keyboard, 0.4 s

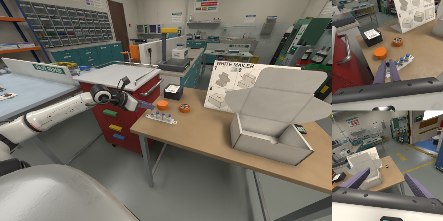R 491 99 -28, 44 38 81, 72 39 -57, 128. L -84 346 519, 61 57 55, 67 0 -75, 13. Base. Head 35 36. Camera 428, 0 59 81, 100 0 0

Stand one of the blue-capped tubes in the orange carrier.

L> d22 r45 w9 i2 e5 l8 x4
